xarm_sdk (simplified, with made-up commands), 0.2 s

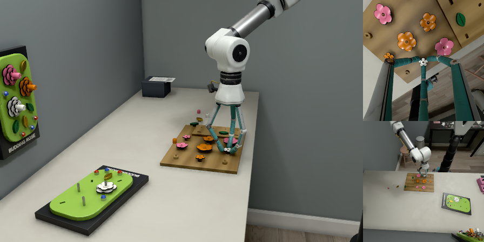R 372 -326 809, 0 0 -100, -92 -40 0, 22, tips 0 -17 199, 15 8 199, -15 9 200. Base. Camera 243 655 1260, 25 -90 -35, -96 -27 -1
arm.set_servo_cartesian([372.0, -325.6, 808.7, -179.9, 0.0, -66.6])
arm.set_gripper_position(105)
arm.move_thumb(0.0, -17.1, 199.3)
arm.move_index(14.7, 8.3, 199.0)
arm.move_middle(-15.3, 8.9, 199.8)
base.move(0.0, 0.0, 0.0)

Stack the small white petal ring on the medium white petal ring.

arm.set_servo_cartesian([379.4, -316.4, 831.5, -180.0, 0.1, -65.6])
arm.set_gripper_position(32)
arm.move_thumb(0.0, -13.2, 199.1)
arm.move_index(8.7, 7.3, 198.0)
arm.move_middle(-8.7, 5.2, 197.5)
